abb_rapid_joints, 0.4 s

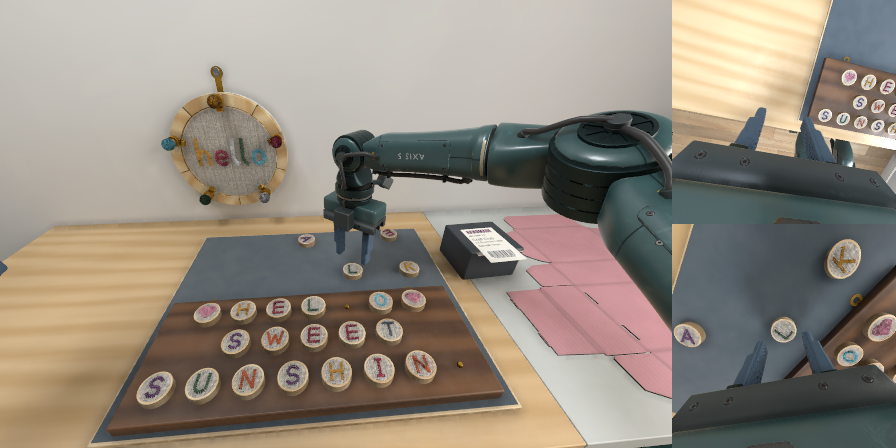R joints 107 12 -114 65 -65 81 -93, 557 -73 68, -2 -1 -100, -64 -77 2, 50. L joints 134 77 -99 115 -71 110 -140, 352 360 230, 14 0 -99, 0 -100 0, 50. Torso joints 264. Base. Camera 119 -7 413, 85 -6 -53, -7 -100 0
T_ROB_R: MoveAbsJ [107.2,12.1,-114.0,64.9,-65.3,80.8,-93.4], vmax, fine, tool0;
T_ROB_R: g_MoveTo 49.7;
T_ROB_L: MoveAbsJ [133.7,77.2,-98.8,114.8,-71.1,110.1,-139.6], vmax, fine, tool0;
T_ROB_L: g_MoveTo 49.5;
Set_torso [263.6];
Set_base [0.0,0.0,0.0];

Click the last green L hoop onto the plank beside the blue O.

T_ROB_R: MoveAbsJ [105.4,12.2,-114.6,65.4,-66.6,78.8,-93.0], vmax, fine, tool0;
T_ROB_L: MoveAbsJ [133.6,77.2,-98.8,114.7,-71.1,110.1,-139.6], vmax, fine, tool0;
Set_base [-0.2,0.0,0.0];
